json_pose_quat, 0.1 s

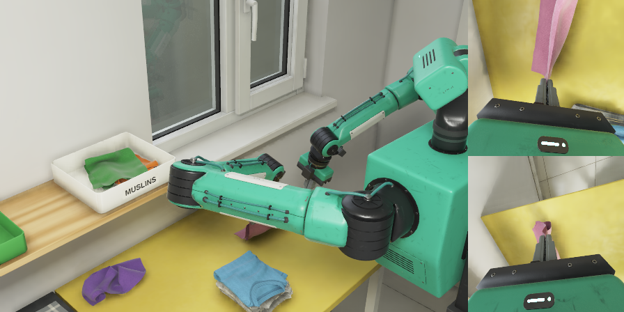R 583 -176 870, 27 0 -96, -96 0 -27, 2. L 584 70 869, 26 0 -96, -96 1 -26, 2. Base. Camera -458 1077 1907, 65 -58 -49, -67 -75 0
{"right": {"position": [0.583, -0.176, 0.870], "rotation": [0.096, -0.702, 0.699, -0.094], "gripper": 0.002}, "left": {"position": [0.584, 0.070, 0.869], "rotation": [0.096, -0.699, 0.703, -0.092], "gripper": 0.002}, "base": [0.000, 0.000, 0.000]}

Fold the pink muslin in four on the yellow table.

{"right": {"position": [0.569, -0.177, 0.858], "rotation": [0.108, -0.701, 0.697, -0.106], "gripper": 0.000}, "left": {"position": [0.569, 0.070, 0.857], "rotation": [0.110, -0.697, 0.701, -0.105], "gripper": 0.000}}
